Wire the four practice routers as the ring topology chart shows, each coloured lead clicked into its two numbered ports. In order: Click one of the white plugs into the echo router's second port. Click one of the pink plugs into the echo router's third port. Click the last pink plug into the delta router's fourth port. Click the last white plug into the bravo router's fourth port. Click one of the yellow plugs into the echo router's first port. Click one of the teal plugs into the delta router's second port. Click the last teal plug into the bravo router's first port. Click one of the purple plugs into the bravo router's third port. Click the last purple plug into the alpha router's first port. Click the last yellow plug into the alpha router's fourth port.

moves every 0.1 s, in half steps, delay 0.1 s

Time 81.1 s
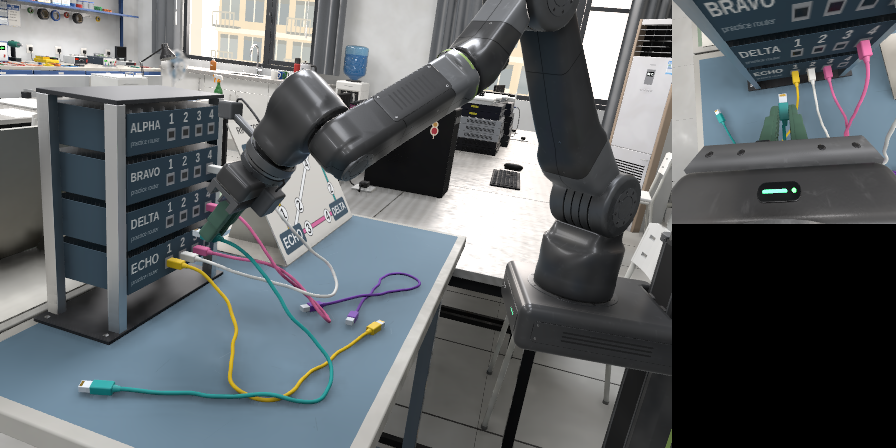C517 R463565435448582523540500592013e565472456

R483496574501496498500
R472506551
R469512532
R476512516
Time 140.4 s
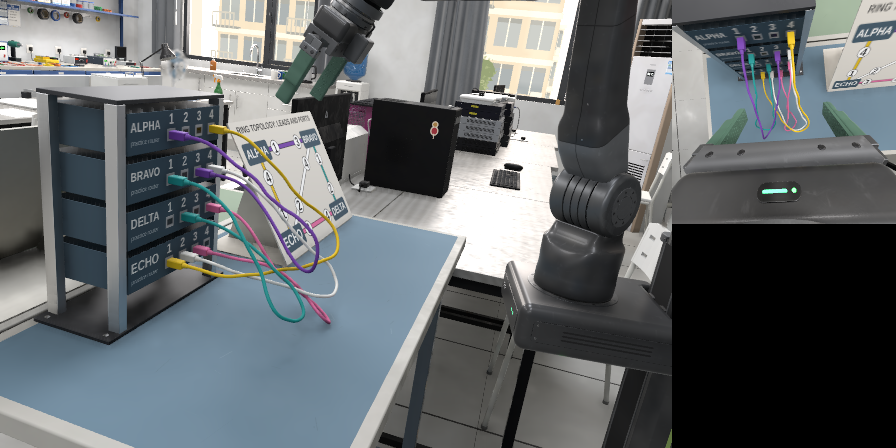C517 R488517453455588517534500594110e598448479

done
